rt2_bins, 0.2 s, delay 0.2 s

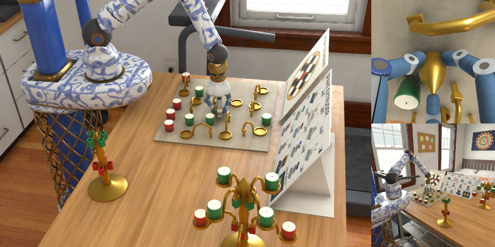R 513 6 27, -1 0 -100, 97 -25 -1, 22, tips 0 -19 146, 17 10 146, -16 9 146. Base. Camera 833 -1457 1050, -24 78 -58, 97 25 -6

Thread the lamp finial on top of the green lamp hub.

0 119 113 156 128 128 144 242 128 129 127 127 127 127 129 127 128 128 128 128
